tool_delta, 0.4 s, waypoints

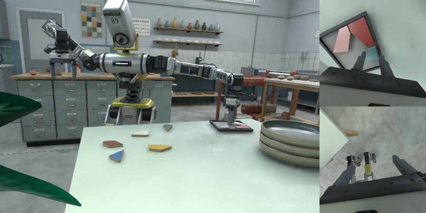R -498 101 1106, 0 100 0, -98 0 18, 110. L 370 289 1021, 0 100 0, -52 0 -85, 39. Base. Camera 341, 1 21 98, 100 -3 0

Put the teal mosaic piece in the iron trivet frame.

R500500500 L502500501500500499492 B500500500
